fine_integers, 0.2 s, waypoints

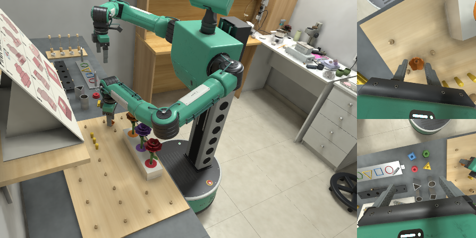R 496 -266 267, 0 0 -100, 2 100 0, 110. L 542 -3 45, 0 0 -100, 55 83 0, 44. Base. Camera 880 1002 922, -47 -63 -62, -86 50 15
49618,-26594,26661,271,31405,57,11000,54192,-256,4459,-9046,-30028,-44,4377,0,0,0

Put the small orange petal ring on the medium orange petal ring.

49599,-26541,26682,270,31404,33,11000,54182,-296,3998,-9054,-30054,-29,4376,-12,3,3
